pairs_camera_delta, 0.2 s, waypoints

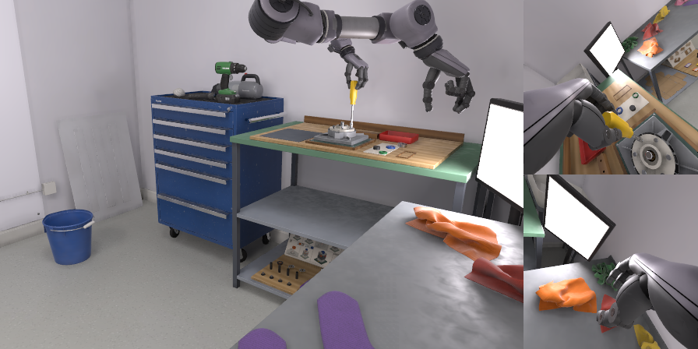R 442 -165 1006, -2 96 29, 100 2 -1, 53, tips 15 13 124, 24 81 125, 5 81 126, -11 40 66, -27 38 59. L 396 -377 1763, -5 96 26, -73 -21 65, 21, tips 15 -25 124, 22 -61 126, 5 -62 124, -12 -43 55, -28 -40 51. Base. Camera 1243, 1 -96 -29

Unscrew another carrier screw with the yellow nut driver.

R: position x=-1 y=+1 z=-1 grip=+1 thumb thumb_x=+1 thumb_y=-1 thumb_z=+0 index index_x=+0 index_y=+0 index_z=+0 middle middle_x=+0 middle_y=+0 middle_z=+0 ring ring_x=+0 ring_y=+0 ring_z=+0 little little_x=+0 little_y=+0 little_z=+0 | L: position x=-2 y=+4 z=-1 rotation rx=+0.6 ry=-53.3 rz=-16.6 grip=-15 thumb thumb_x=+5 thumb_y=-38 thumb_z=-16 index index_x=-2 index_y=+19 index_z=-9 middle middle_x=+0 middle_y=+21 middle_z=-12 ring ring_x=+0 ring_y=+0 ring_z=+0 little little_x=+0 little_y=+0 little_z=+0 | base forward=+0 left=+0 turn_left=+0.0
